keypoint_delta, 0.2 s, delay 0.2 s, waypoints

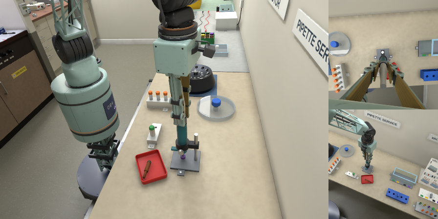R 20 409 502, 0 100 0, -39 0 -92, 30. Base. Camera 622, -5 61 79, 100 8 0

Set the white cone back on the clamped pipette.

R500502500514499504486499494 B500500500
